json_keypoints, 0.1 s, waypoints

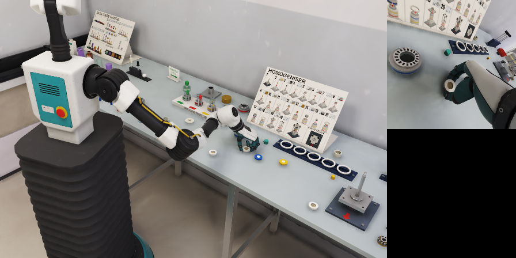R 392 -628 15, 0 0 -100, 42 -91 0, 31, tips 15 21 125, 24 67 125, 6 68 125, -10 40 65, -21 39 59. Base. Camera -993 -837 1017, 79 27 -55, 34 -94 2
{"arm": {"points": [391.7, -627.7, 134.7, 381.2, -604.4, 14.7, 402.6, -650.7, 14.7], "thumb": [15.1, 21.4, 124.5], "index": [23.6, 67.1, 125.3], "middle": [6.3, 67.6, 125.3], "ring": [-9.6, 40.1, 65.0], "little": [-21.1, 39.3, 58.7]}, "base": [0.0, 0.0, 0.000]}

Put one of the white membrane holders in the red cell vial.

{"arm": {"points": [395.9, -616.2, 153.4, 388.8, -599.7, 33.4, 404.0, -632.9, 33.5], "thumb": [15.3, 26.3, 123.6], "index": [23.9, 65.0, 124.5], "middle": [6.3, 65.8, 124.6], "ring": [-9.6, 40.0, 62.6], "little": [-21.0, 39.6, 56.8]}, "base": [-0.1, -0.2, 0.000]}
